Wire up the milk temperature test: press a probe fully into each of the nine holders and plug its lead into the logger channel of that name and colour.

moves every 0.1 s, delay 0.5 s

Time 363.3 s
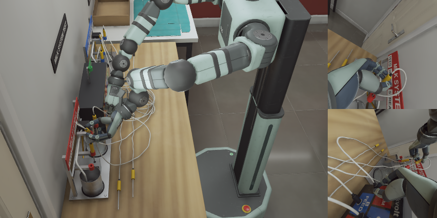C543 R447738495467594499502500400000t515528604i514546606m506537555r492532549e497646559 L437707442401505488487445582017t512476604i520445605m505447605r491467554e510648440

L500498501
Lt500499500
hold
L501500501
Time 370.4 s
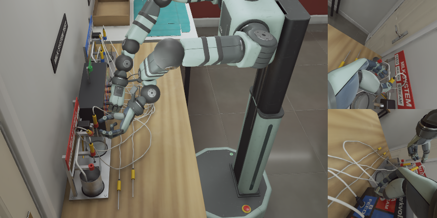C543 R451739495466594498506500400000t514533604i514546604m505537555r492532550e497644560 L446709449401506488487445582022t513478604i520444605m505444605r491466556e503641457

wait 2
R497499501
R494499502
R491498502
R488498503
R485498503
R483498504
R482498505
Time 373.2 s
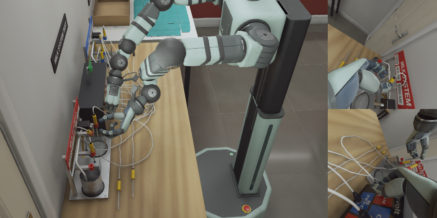C543 R447738495468595497508500400000t527533604i515549605m505537554r492532549e496648560 L447709449401506488487445582022t513478604i520444605m505444605r491466556e503641457

hold
R488499504
hold
Rt490509498r500499500
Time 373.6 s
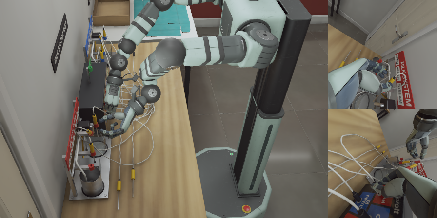C543 R447738495468595498508500400000t528532604i515549605m505537554r492532549e496648560 L447709449401506488487445582022t513478604i520444605m505444605r491466556e503641457

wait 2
R487499505i500492498r501500499
R485498505
hold
Rr500501501
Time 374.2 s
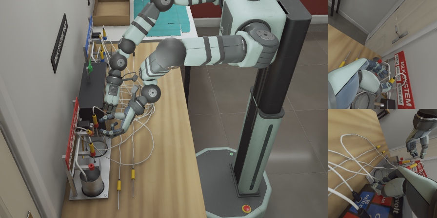C543 R446738495468595498508500400000t529532604i516549606m505537554r492531549e496648560 L447709449401506488487445582022t513478604i520444605m505444605r491466556e503641457

hold
Rr499502502
hold
hold
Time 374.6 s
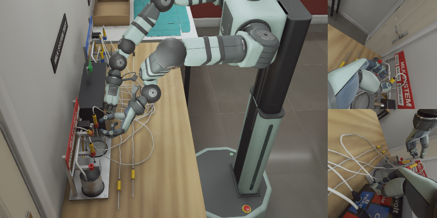C543 R446738495468595498508500400000t530532604i515549606m505537554r492531549e496649560 L447709449401506488487445582022t513478604i520444605m505444605r491466556e503641457

R484498505i500493498
R483498505
hold
hold
hold
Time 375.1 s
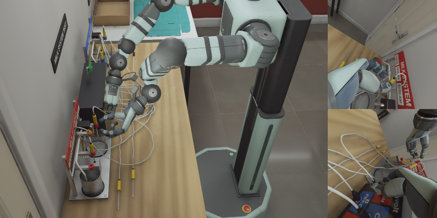C543 R446738495467595497508500400000t530532604i515550606m505537554r491532550e496649560 L447709449401506488487445582022t513478604i520444605m505444605r491466556e503641457

R481498505
R480498505
hold
R480498505
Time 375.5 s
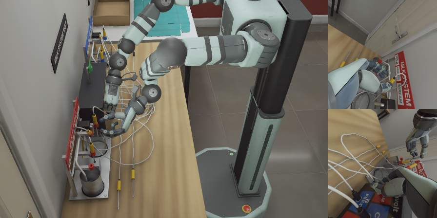C543 R446738496467594497509500400000t531533603i515550607m505537554r491533550e496649560 L447709449401505488487445582022t513478604i520444605m505444605r491466556e503641457

hold
hold
R494498506t481495501i499499499m500500505r501501505
R506498506t478491500i498502498r501501506
R508500504t477491500i498501498m500500505r501501506
